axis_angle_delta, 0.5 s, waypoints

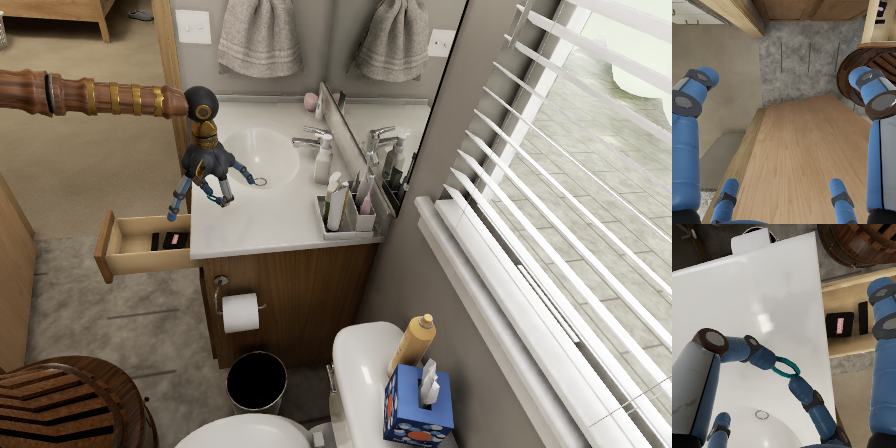R 647 -145 201, 2 -2 -100, 22 97 -1, 28, tips 0 -26 162, 127 0 172, 0 22 162, -126 0 172. L 704 576 739, 0 0 -100, 0 -100 0, 195, tips 0 110 179, 110 0 179, 0 -110 179, -110 0 179. Camera 63 -784 909, 68 30 -67, 51 -85 13

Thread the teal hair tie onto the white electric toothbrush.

right position: 6.1 -7.4 8.6; rotation: -0.48 -0.38 0.79 11.1; gripper: 3.2; thumb: 0.0 -0.1 0.0; index: 1.4 0.0 -1.0; middle: 0.0 0.4 0.0; ring: -1.5 0.0 -0.9
left position: 0.0 0.0 0.0; rotation: 0.74 -0.67 -0.03 0.1
